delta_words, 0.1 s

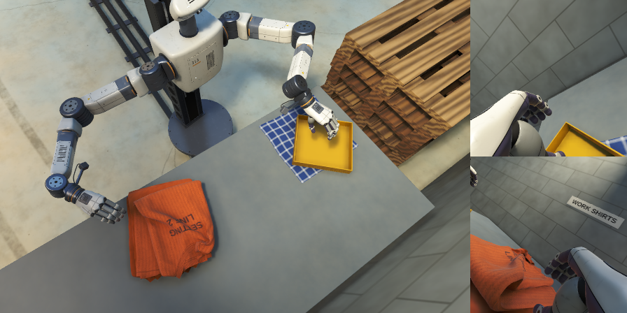R -414 1055 241, 62 74 -26, 67 -67 -32, 50, tips 15 14 124, 21 79 125, 4 80 125, -13 79 121, -27 82 109. L 364 1003 546, 32 91 -27, -70 42 58, 60, tips 15 -9 124, 21 -84 125, 4 -84 125, -12 -85 122, -28 -87 109. Base. Camera 2006, 2 91 40, 100 -2 0

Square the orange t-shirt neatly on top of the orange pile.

R right 8 down 10 away 13 tipnear 3 ccw 5 tipright 5 open 1t500500500i500500500r500500500l500500500 L down 1 open 1t500500500i500500500m500500500r500500500 B500500500
